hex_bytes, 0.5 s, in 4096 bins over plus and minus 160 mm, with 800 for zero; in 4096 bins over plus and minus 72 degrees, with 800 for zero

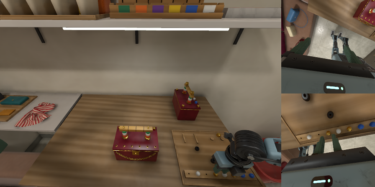R 343 554 182, -1 100 0, 100 1 -2, 25. L -326 203 97, 0 100 0, 99 0 12, 110. Base. Head -7 37. Camera 1408, 0 60 80, 100 0 0

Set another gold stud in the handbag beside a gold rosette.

7FA806967800800800C5C800800800800800800000800800800800800
